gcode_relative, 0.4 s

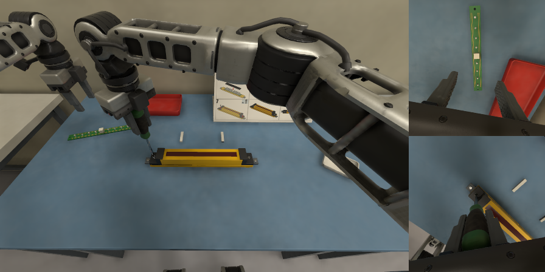R 421 152 174, 0 0 -100, 81 -58 0, 29. L 571 379 152, 0 0 -100, 100 -5 0, 63. Base. Head -2 49. Camera 118 -3 470, 66 -3 -75, -4 -100 0

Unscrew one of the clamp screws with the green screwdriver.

T1 G91 G1 X-0.2 Y0.0 Z8.0 A0.0 B0.1 C-0.9 S19.2
